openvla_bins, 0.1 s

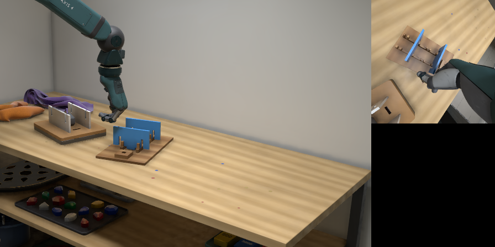R -239 -19 1696, -54 64 54, 63 74 -24, 0, tips 58 50 113, 20 44 117, 5 41 112. Base. Camera 602, 3 -95 -30

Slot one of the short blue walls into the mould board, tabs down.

143 132 119 128 118 123 0 128 128 128 128 128 128 128 128 128 128 128 128
